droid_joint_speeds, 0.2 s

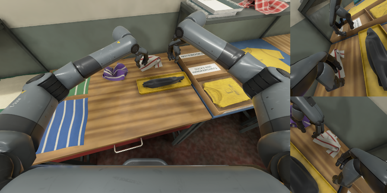R joints 64 46 -51 79 69 -76 18, 692 -173 888, -23 -9 -97, 89 38 -24, 28, tips 16 24 124, 26 69 125, 6 69 124, -13 40 66. L joints 62 35 -55 82 63 -62 11, 683 22 856, -3 3 -100, -73 68 4, 25, tips 17 -27 123, 25 -68 124, 6 -68 124, -13 -41 66. Torso joints 561. Base. Head 0 55. Camera 123 0 1305, 57 0 -82, 0 -100 0

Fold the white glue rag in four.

[0.13, -0.23, -0.02, -0.46, 0.07, 0.02, -0.08, 0.75, 0.001, 0.004, 0.000, 0.000, -0.002, 0.000, 0.000, -0.002, 0.000, 0.000, 0.000, 0.000, 0.12, -0.27, 0.00, -0.63, 0.40, 0.20, -0.91, 0.76, 0.000, 0.003, 0.001, 0.000, 0.000, 0.000, 0.000, 0.000, 0.000, 0.000, 0.000, 0.000, 0.000, 0.000, 0.000, 0.00, 0.00, 0.00]
